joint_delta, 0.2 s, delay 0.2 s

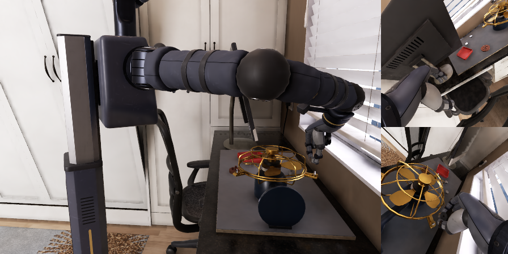R joints 86 74 -97 86 125 -60 -69, 536 -391 172, 0 0 -100, 38 93 1, 9, tips 16 30 124, 16 64 125, 7 45 63, -10 43 56, -22 42 50. L joints 91 98 -72 134 97 -66 8, 410 321 326, 0 0 -100, -87 49 0, 56, tips 15 -11 125, 24 -82 125, 6 -82 125, -10 -40 66, -22 -39 59. Torso joints 711. Base. Camera -117 -932 454, 41 89 -23, 91 -42 -2

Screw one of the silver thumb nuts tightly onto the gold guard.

R494520507503504476465491t501511497i501490497r500499500l500500500 L500500500500499500500501t500500500i500500500m500500500r500500500l500500500 B500500500
